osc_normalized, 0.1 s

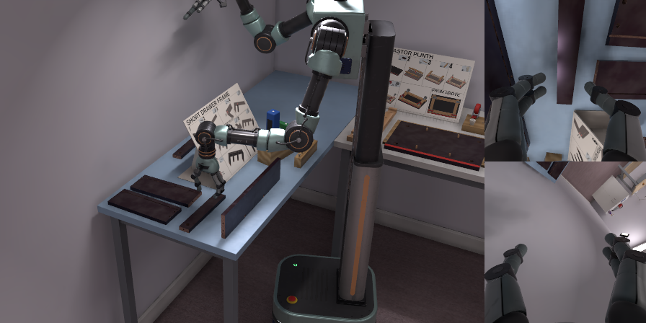R 605 -135 602, 51 70 -50, -49 72 49, 120, tips 0 -69 146, 12 68 147, -12 67 146. L 469 320 83, 0 0 -100, 93 -36 0, 59, tips 0 39 145, 12 -37 147, -12 -38 146. Base. Camera 98 2089 1270, 12 -85 -51, -99 -14 0

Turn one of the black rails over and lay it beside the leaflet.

[0.000, 0.000, 0.000, 0.000, 0.000, 0.000, -0.90, 0.000, 0.000, 0.000, 0.000, 0.000, 0.000, 0.000, 0.000, 0.000, 0.001, 0.000, -0.076, 0.000, 0.000, 0.000, 0.06, 0.000, 0.000, 0.000, 0.000, 0.000, 0.000, 0.000, 0.000, 0.000, 0.000, 0.000, 0.000]
